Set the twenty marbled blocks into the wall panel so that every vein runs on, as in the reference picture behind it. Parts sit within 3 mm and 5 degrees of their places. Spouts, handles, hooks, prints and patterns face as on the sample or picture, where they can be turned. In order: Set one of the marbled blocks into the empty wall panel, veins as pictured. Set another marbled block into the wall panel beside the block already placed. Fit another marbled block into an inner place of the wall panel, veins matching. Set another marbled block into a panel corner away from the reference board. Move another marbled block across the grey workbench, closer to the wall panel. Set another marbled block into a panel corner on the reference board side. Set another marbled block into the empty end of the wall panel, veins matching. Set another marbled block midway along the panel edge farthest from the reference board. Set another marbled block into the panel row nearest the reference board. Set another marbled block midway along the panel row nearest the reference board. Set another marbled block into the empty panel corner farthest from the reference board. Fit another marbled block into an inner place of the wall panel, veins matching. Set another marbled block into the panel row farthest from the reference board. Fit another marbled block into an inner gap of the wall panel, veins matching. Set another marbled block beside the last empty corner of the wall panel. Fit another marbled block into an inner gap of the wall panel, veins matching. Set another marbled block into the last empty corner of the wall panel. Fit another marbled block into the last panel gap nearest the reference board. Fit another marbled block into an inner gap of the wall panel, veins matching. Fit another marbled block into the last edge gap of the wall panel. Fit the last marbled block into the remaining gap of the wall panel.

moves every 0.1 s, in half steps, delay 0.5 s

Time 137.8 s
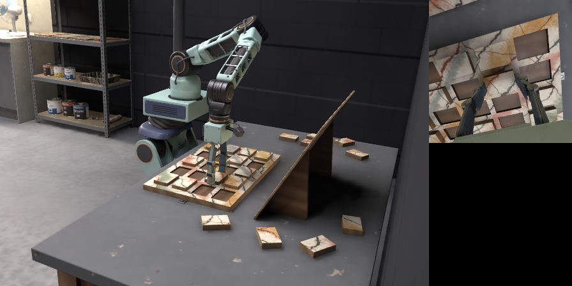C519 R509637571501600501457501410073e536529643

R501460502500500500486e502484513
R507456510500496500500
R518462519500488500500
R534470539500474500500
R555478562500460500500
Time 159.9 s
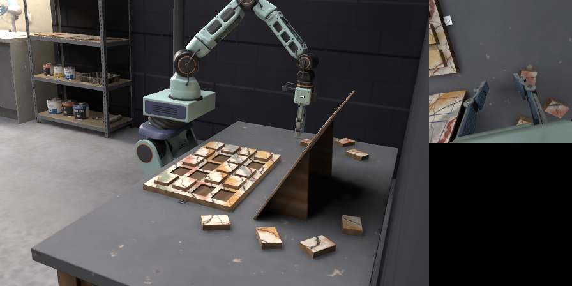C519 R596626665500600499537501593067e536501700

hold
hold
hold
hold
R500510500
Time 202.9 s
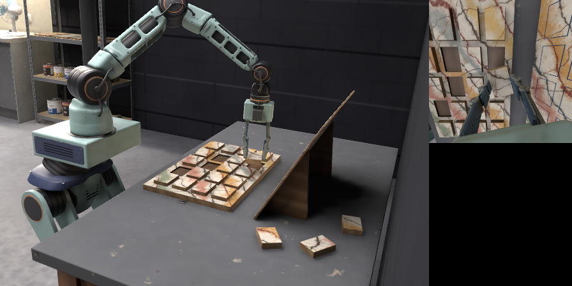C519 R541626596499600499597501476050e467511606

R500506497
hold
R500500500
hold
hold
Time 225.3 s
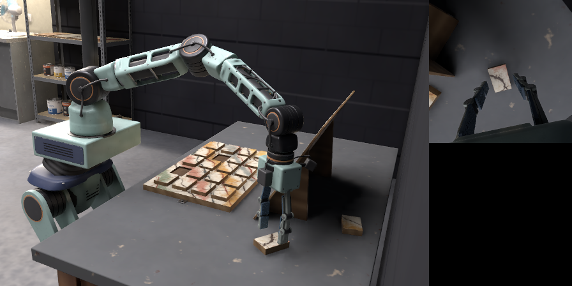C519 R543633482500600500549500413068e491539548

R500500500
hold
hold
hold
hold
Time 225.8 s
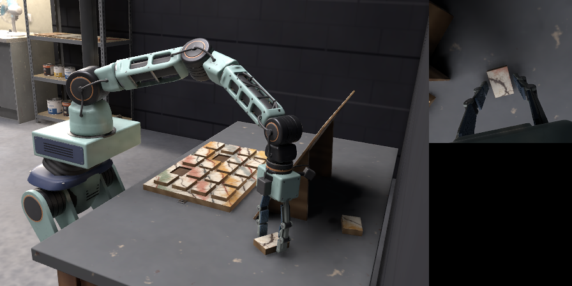C519 R543639482500600500549500413068e492541548

R500498500
R500492500
R500480500
R500460500
R496444501
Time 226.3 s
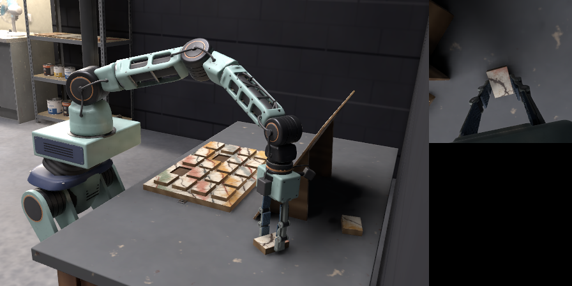C519 R543639482500600500550500413050e492541547

R483438507
R465444516
R437456536e481438556
R414468555501496502500
R406480578500492503500
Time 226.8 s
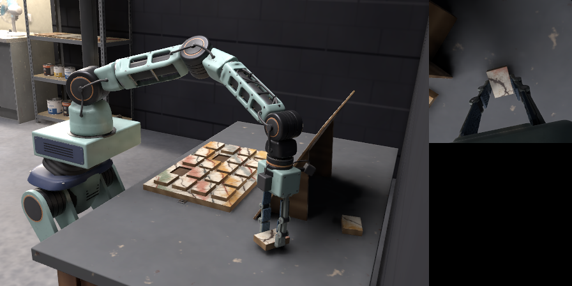C519 R543636482500600500550500413050e491539548

R404490596500486503500
R411496609501482504500
R419498616502478503500e439434579
R429500623502476503500
R435500629500476503500
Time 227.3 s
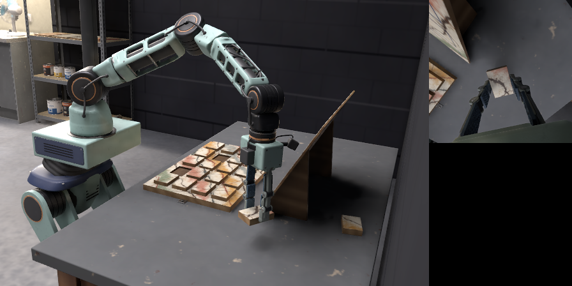C519 R530622490501600500551499414050e486522559

R442500628500478503500
R446500630501478502500
R449498631501476502500
R449498631501476502500
R449502631501478502500
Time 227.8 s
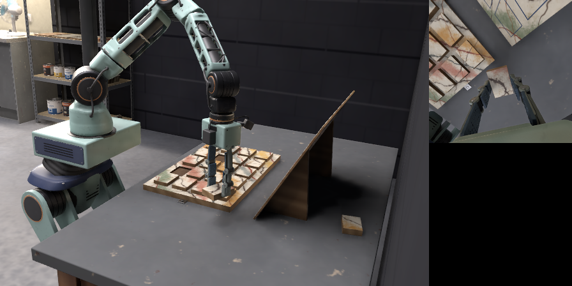C519 R507621519501600500565499424050e469502581

R451506630501478502500
R452512621503480500500e433488527
R454520607503482500500e450494524
R465530577503486500500
R476534549501490502500
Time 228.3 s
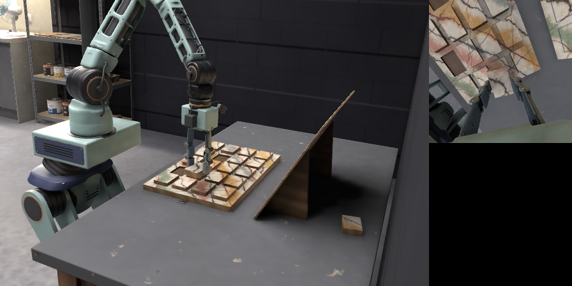C519 R492621554500600499580499440050e444489595

R489532523
R496526508
R501516502
R500506500
hold
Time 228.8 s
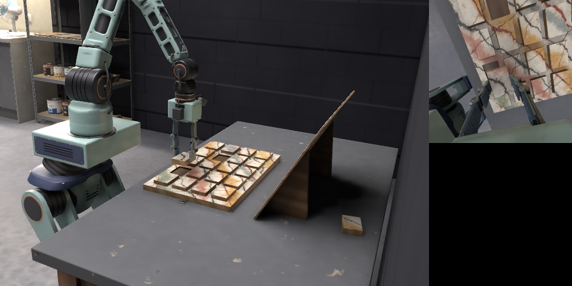C519 R480624582500600499589500454050e428486603

R500500500
hold
hold
hold
R498504501502500499500
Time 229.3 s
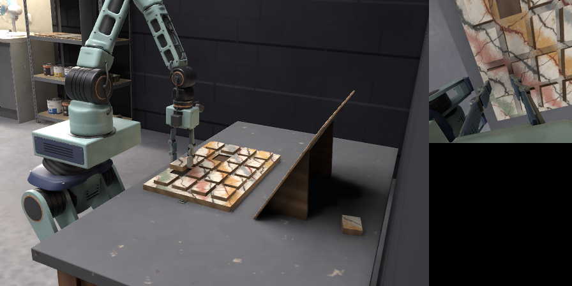C519 R477631587500600500590500456050e433488605

R496510501
R496514501502500499500
R498514501
R500514500
R500514500
R498512501
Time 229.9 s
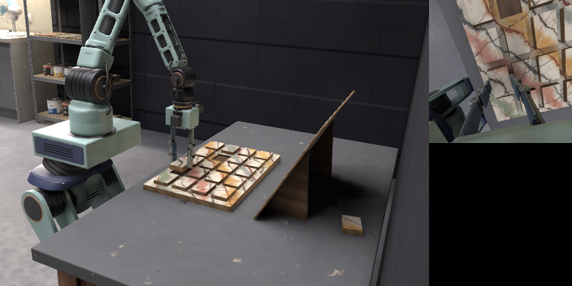C519 R477631587500600500590500456050e433488605

R498510501
R500508500
R502506499
hold
R500504500502500499500
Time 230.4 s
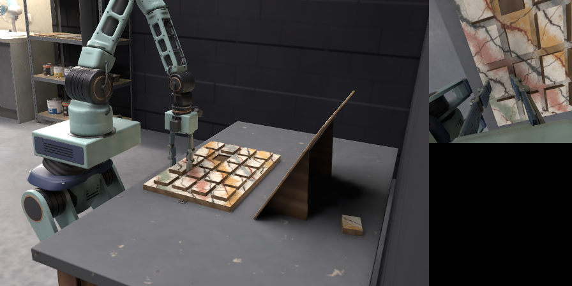C519 R477636587500600501590500456050e437490605

hold
hold
R500502500500500500510
R502502499500500500505
R502498499
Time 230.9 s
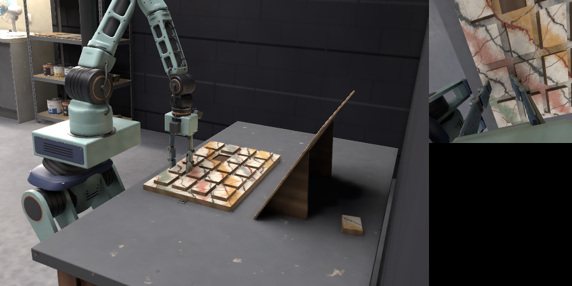C519 R477637587500600501590500456050e438490605

R500492500
R500482500
R500474497
R503472490
R508474477
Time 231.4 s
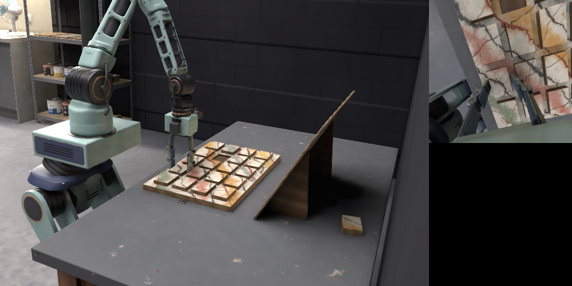C519 R477637587500600501590500456055e439490605

R520480449
R530486419
R541492393502502499500
R549498380506504498500e574516456
R554500377513508493500e583524447
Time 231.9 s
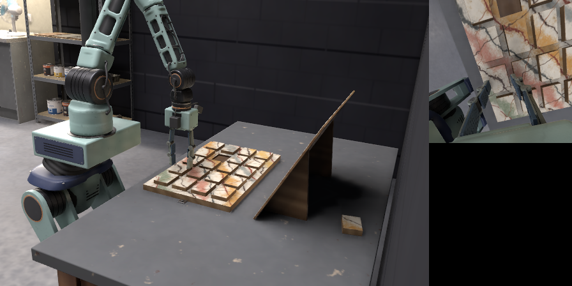C519 R477632586500600502590500456055e434488603

R558502379516510491500
R560500382519512489500
R565500381519512486500
R572500381521514485500
R576502383523514484500e568556399
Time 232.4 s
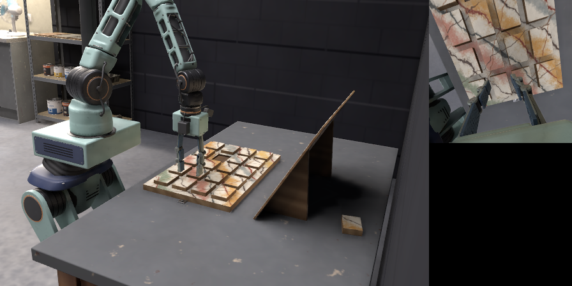C519 R488629560502600506589501454055e445488593

R582502389521514482500e560562399
R589500394521516482500e546566397
R598500400521516482500e536570397
R604502408520514480500e527574401
R613500421519514479500e520578409
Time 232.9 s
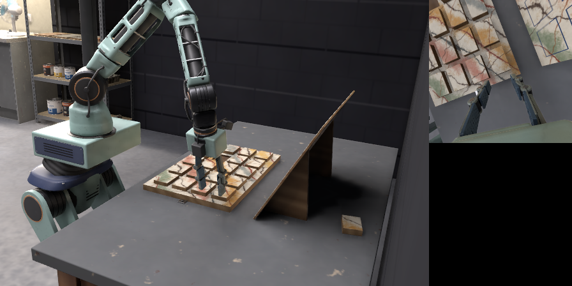C519 R506628528515596524583501445055e466498570

R621500432518516480500
R631500449518516480500
R639500466519516479500
R640500492518516477500
R644500514517518475500
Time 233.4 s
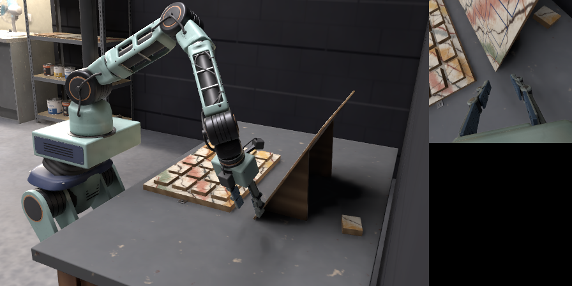C519 R532628501533586540576501435055e479518542

R641502538517518475500e518576494
R632506553518516477500
R615506563515514479500
R591506557511514482500
R563506546508510487500
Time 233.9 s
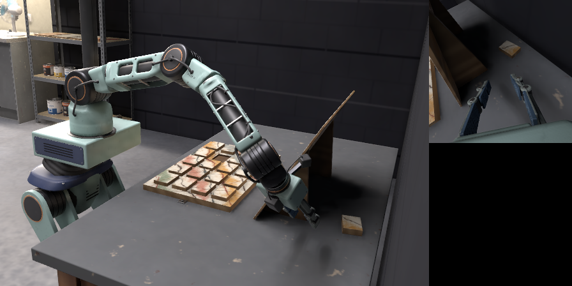C519 R563628491550572548569501427055e482542522

R537508530504506492500
R519504516
hold
hold
R501500502
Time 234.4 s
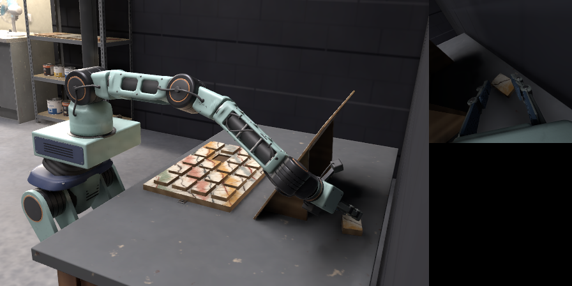C519 R596629505569553550559501419055e486560522

hold
hold
hold
R498502501500500500463
R497506500
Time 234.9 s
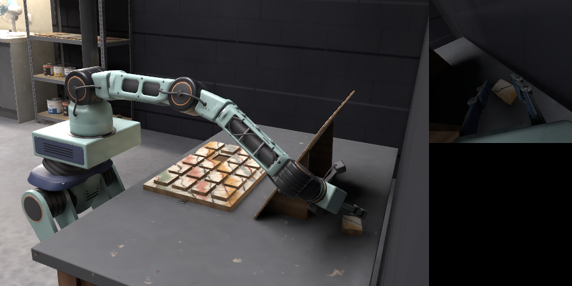C519 R599630507571550550558500418055e487562523

R497512500
R496518498
R497520500
R499520498
R499518498
R499516498
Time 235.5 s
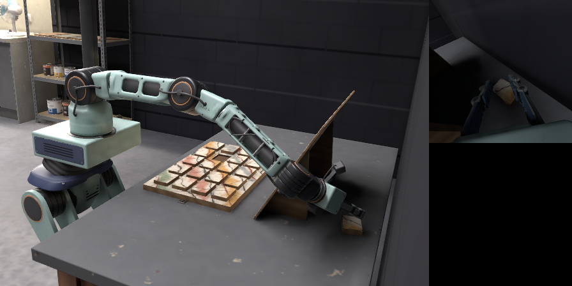C519 R599631508571550550558500418038e487562524

hold
hold
R501506502
hold
R501508502
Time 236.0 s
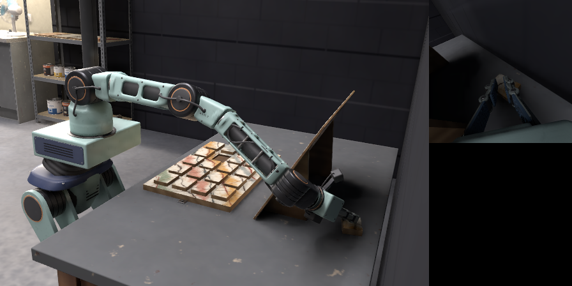C519 R598636507571550550558500418018e486566523

hold
R500508500
R497508500
R492510496
R475510486
R457510474
R439510470
R426510470
R414510471
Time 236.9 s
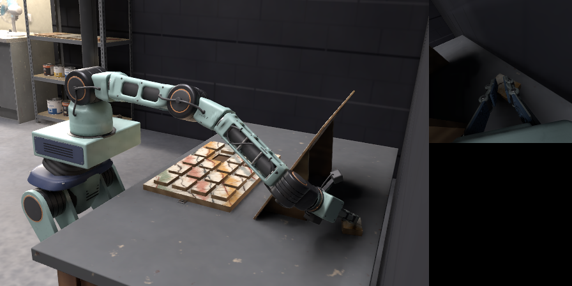C519 R598636507571550550557500418018e486566522

R410508474500498503500
R405510478
R404510483
R406508489
R405508492
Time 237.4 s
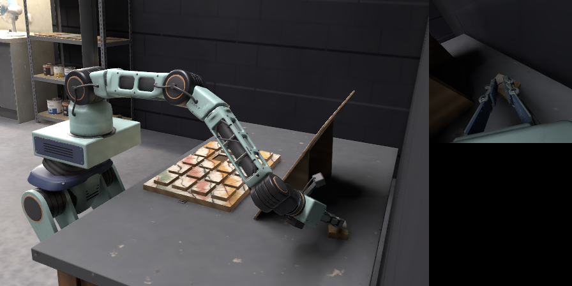C519 R585636501572549550557500418018e484557520

R405508495
R406508496
R410508499
R414508498
R424508498
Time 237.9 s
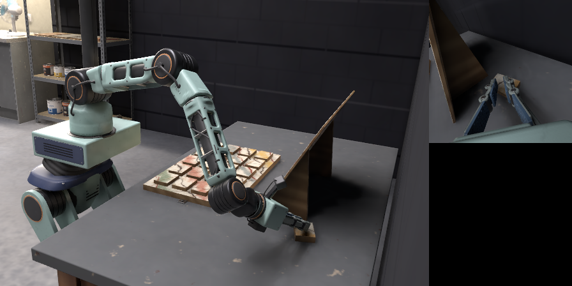C519 R560636496572549550557500418018e477543515

R442508498
R464506499500500503500
R482506499
R491506501
hold
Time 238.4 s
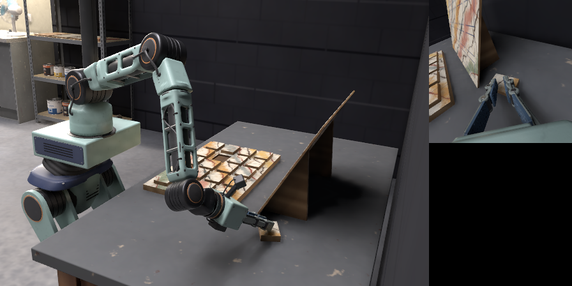C519 R537636494572549550557500418018e470534511

hold
hold
R498500501
R497496500
R497484500
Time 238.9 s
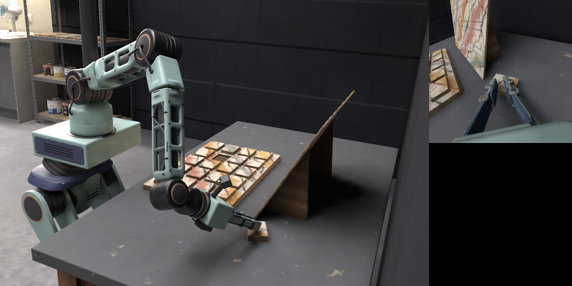C519 R530636494572549549557500418018e467532509

R498470501498498501540
R501466502497496502540
R501472502495492506540
R503480500489482515539
R504486502482472523500
R507492503474466529500
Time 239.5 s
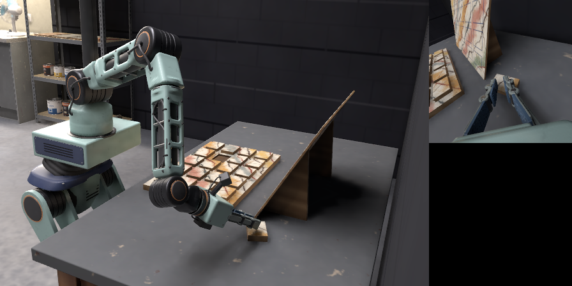C519 R530635494571550549557500418018e467530510

R508498504466460532500
R508500504462456530500
R507502503460456527500
R506502501458458523500e539500571
R508502501455458520500
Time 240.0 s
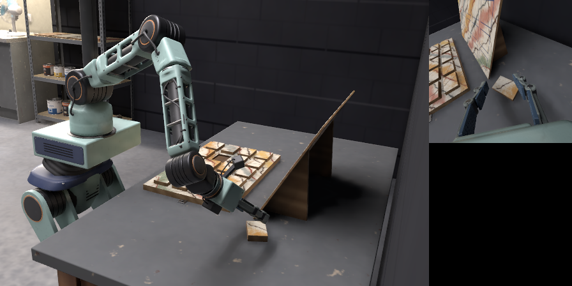C519 R530628495555564553570500428067e469524516

R510506503455456516500
R508508501455458513500
R507510500458462511500
R508508501465468506500
R504508499477478502500
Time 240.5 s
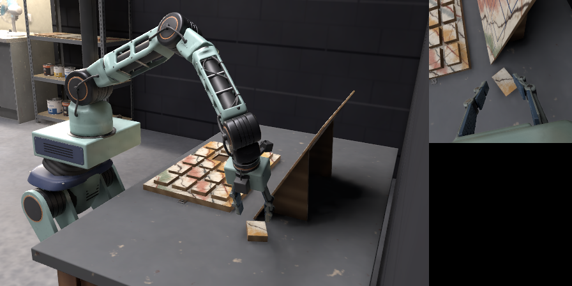C519 R532628495516591538592500461067e479523532

R502508499486488501500
hold
R501504502
hold
hold
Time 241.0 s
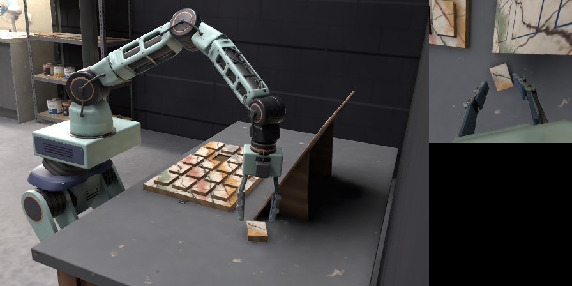C519 R534631496500600504600500495067e484522551

hold
R500502503504500499500
R501504502510500500500
R501510502514500499500
R502516503516500498500
R501524504514500499500
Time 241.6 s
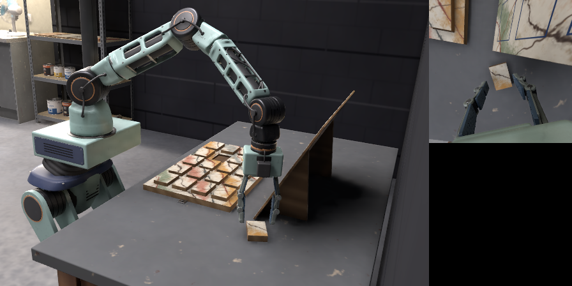C519 R534632496500600500600500498067e485521555

R501526502510500500500
R501524502
R500518500
R500510500
R500504500500500500478
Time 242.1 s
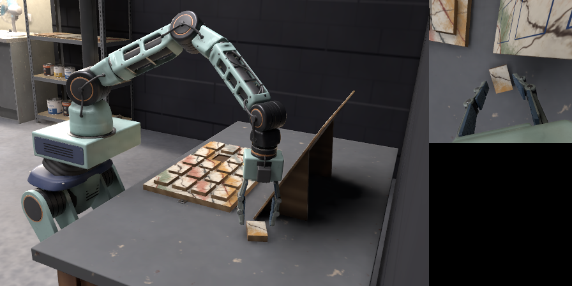C519 R535634496500600509600500498067e485524549

hold
hold
hold
hold
hold
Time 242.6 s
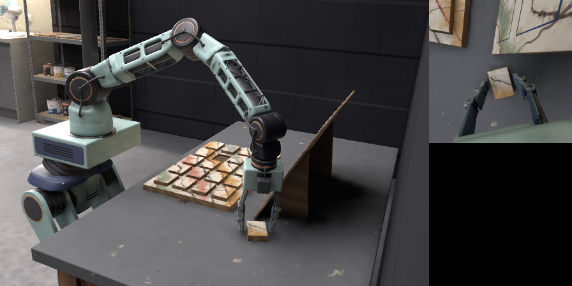C519 R535639497500599514600500498067e486527546

R500498500
R500488500
R500472500
R500446500
R497424502500502500500e483462517
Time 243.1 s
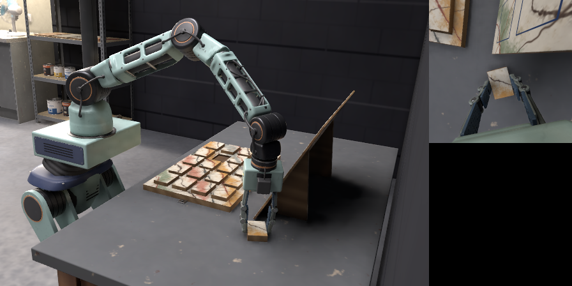C519 R535639497500599514600500498050e486527546

R487416512e477452526
R476422528500504500500e470442534
R460438551500508500500e462434547
R448456575501510502500e455430560
R444474597501510502500e449432569
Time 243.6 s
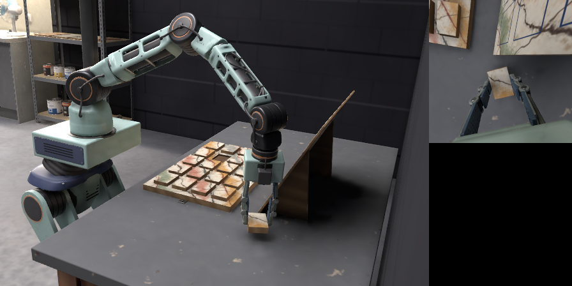C519 R535631497500599514600500498050e484524546

R449488611501512502500e446440572
R460496623501514502500e446450572
R470498626501514502500
R480500628501512502500
R486500627501512502500
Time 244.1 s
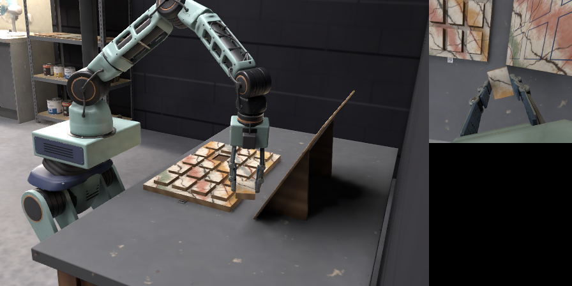C519 R525614510502599514600499492050e475507558

R490500626501512502500
R496500627500512500500
R498500630500514500500
R500498629502514499500e465494550
R500498629503512500500
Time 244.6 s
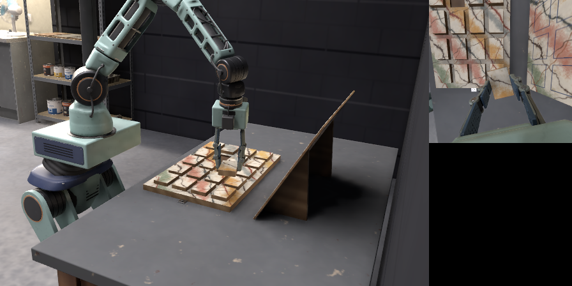C519 R516613543504599513598499479050e459493577

R501500628503512500500
R500504626500512500500
R498508627500512500500
R495522620502510499500
R495536605502508499500
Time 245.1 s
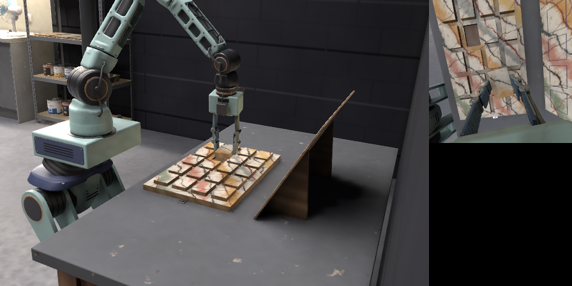C519 R514613578505599513595500467050e448489591

R495550575
R496558550e517532537
R498552521e520526525
R499542506
R500526500
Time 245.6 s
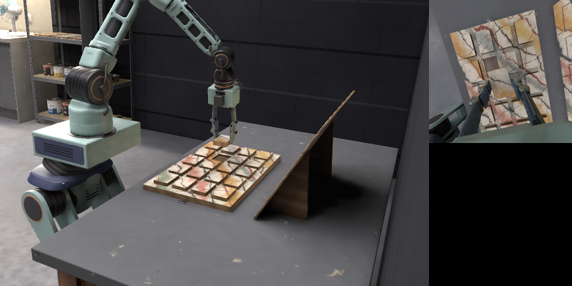C519 R513616609505599512591500458050e442491604

R499514498
hold
hold
hold
hold
